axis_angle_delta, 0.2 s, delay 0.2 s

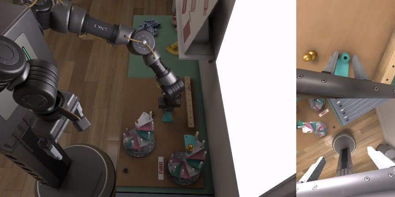R 369 -118 575, 0 0 -100, 0 -100 0, 110. L 539 374 36, -9 23 -97, 93 36 0, 36. Base. Camera 651 -323 1140, -17 54 -82, 96 29 -1

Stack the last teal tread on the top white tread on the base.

right position: 0.0 0.0 0.0
left position: -0.1 -0.1 -0.4; rotation: -0.45 0.85 -0.27 0.1; gripper: 0.2
base: 0.0 0.0 0.0
